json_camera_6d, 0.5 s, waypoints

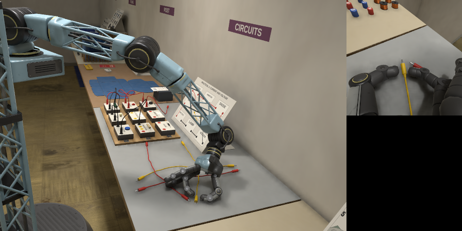R 87 310 1082, -41 81 -43, -91 -34 22, 20, tips 0 -24 157, 30 124 157, 0 19 159, -30 123 158. Base. Camera 712, 8 -92 -39
{"arm": {"position": [0.087, 0.310, 1.082], "rotation": [-0.033, -0.482, -0.876, -0.914, -0.341, 0.222], "gripper": 0.020, "thumb": [0.000, -0.024, 0.157], "index": [0.030, 0.124, 0.157], "middle": [0.000, 0.019, 0.159], "ring": [-0.030, 0.123, 0.158]}, "base": [0.000, 0.000, 0.000]}

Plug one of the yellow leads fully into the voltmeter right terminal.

{"arm": {"position": [0.086, 0.316, 1.085], "rotation": [-0.029, -0.476, -0.879, -0.912, -0.347, 0.218], "gripper": 0.023, "thumb": [0.000, -0.024, 0.158], "index": [0.030, 0.125, 0.157], "middle": [0.000, 0.022, 0.160], "ring": [-0.030, 0.127, 0.155]}, "base": [0.000, 0.000, 0.000]}
